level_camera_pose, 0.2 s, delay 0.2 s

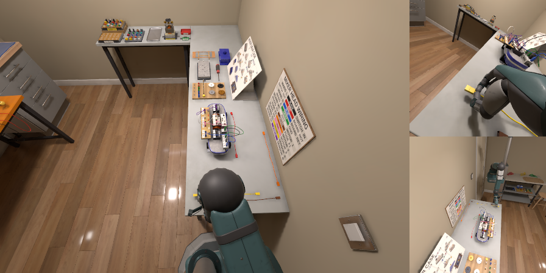R -32 915 196, -25 97 -1, -2 0 100, 0, tips 19 40 106, 19 53 107, 7 44 63. Base. Head 82 58. Camera 930, 0 85 53, 100 0 0
R492729299475597499498500600000t500500500i500500500m500500500 B500500500 E500500

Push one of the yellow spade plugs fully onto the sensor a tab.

R494718299475597500500500600000t501512493i503488493m500501500
